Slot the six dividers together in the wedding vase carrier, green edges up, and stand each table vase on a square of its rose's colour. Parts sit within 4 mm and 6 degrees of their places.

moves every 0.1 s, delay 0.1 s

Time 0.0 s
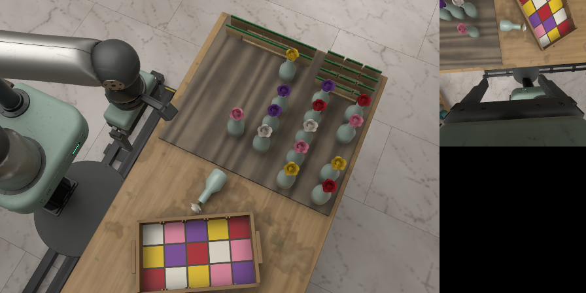C570 R457692333500600500457500410110e367620330

hold
B500502500
B500509500
B500518500
B500527500
B500535501
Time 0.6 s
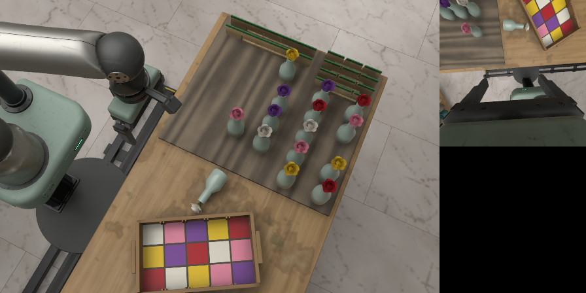C570 R459691338500600500457500410110e369620333

B501543501
B501549500
B500555500
B500560501
B500563501
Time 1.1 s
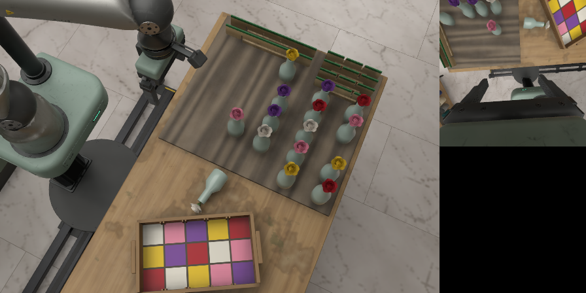C570 R470691362500600500457500410110e380620355

B501566501
B501568501
B500568501
B501567500
B501565500
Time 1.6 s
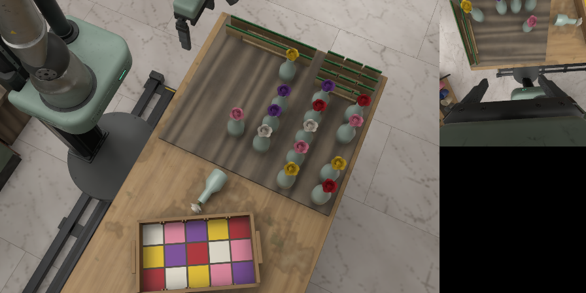C570 R486691396500600500458500409110e395620389

B501563501
B501559501
B500553501
B500546500
B501540500
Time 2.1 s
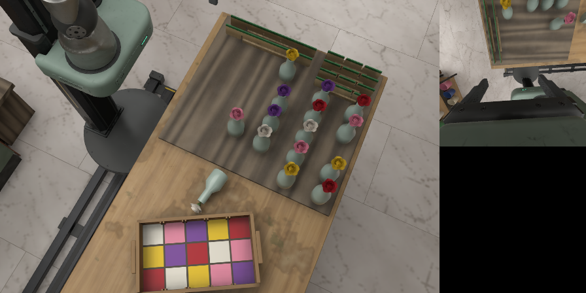C570 R501692426500600500458500409110e410620419

B501533500
B500525501
B500516501
hold
hold
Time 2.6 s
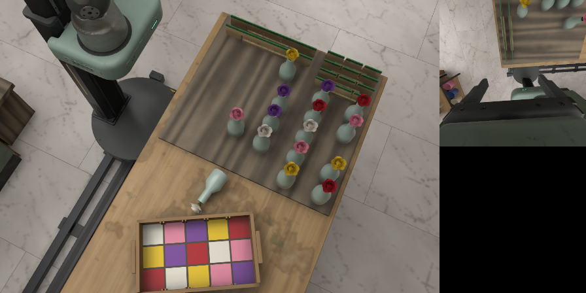C570 R507692439500600500458500409110e417620434

hold
hold
hold
hold
R512507492500500499460
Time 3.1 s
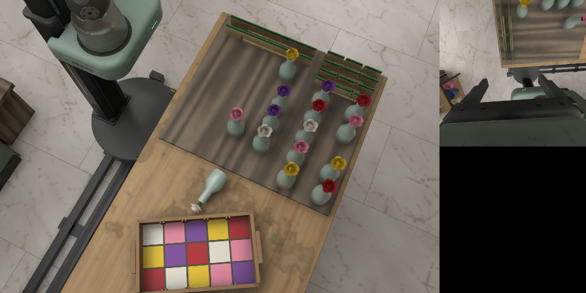C570 R507691438500600500458500409110e417620434

R524514484499500499460
R533519479499500499460
R537520476499500498460
R538521475499501498460
R538522474499501498477
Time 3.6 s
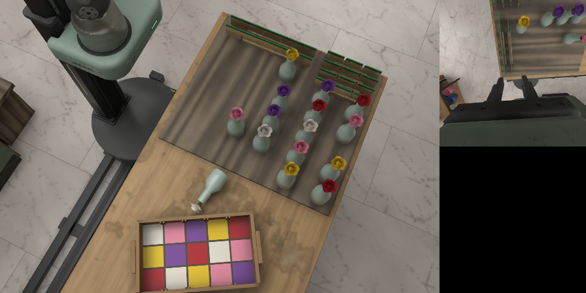C570 R522700428502600499458500409028e431622435

R538522474
R539522474499500498500
R539522475499500497500
R538521475499500497500
R539521475
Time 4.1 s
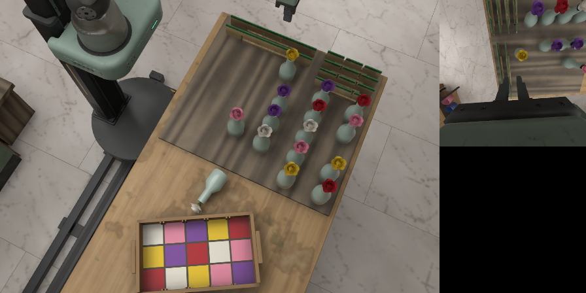C570 R543712414505600498457500410016e452630433

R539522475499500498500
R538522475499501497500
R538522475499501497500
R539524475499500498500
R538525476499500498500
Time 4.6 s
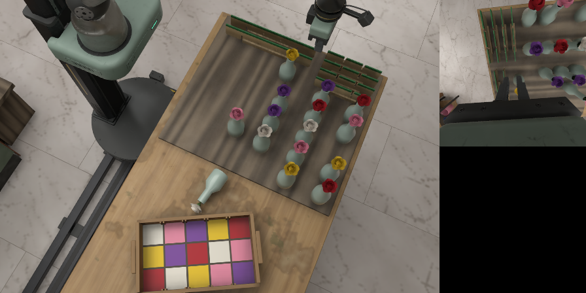C570 R565725399508600496456500410016e473644427

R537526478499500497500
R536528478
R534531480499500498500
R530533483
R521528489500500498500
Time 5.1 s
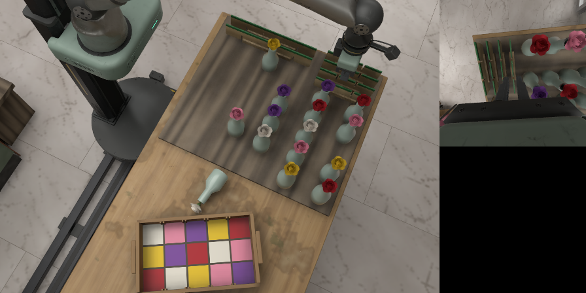C570 R584741387511599494457500410016e491667418

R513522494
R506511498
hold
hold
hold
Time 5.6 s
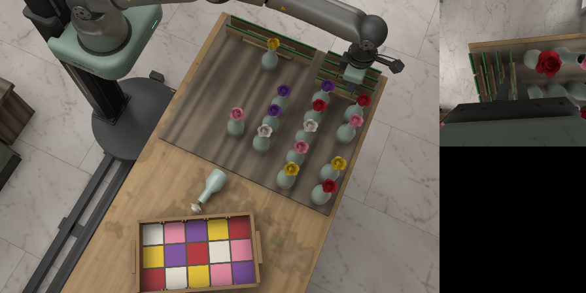C570 R589748385512599495457500410016e496679415

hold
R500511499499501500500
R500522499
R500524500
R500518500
